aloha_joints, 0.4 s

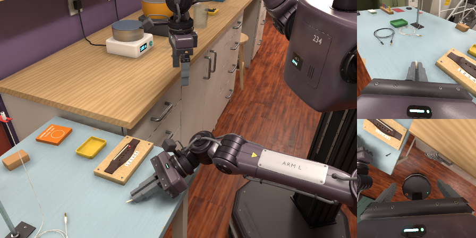R joints 137 7 -122 81 -75 50 157, 510 -40 208, 0 0 -100, 0 -100 0, 110. L joints 53 51 -70 100 -11 -57 -90, 676 228 15, 86 14 -48, 16 -99 0, 6. Torso joints 586. Camera 676 731 600, -17 -80 -58, -98 20 0
[0.933, 0.885, -1.218, 1.745, -0.199, -0.994, -1.564, 0.05, 2.397, 0.123, -2.133, 1.415, -1.305, 0.868, 2.742, 1.00, 0.586]

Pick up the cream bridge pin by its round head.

[0.930, 0.886, -1.156, 1.768, -0.295, -1.009, -1.528, 0.00, 2.398, 0.125, -2.131, 1.418, -1.306, 0.868, 2.744, 1.00, 0.585]
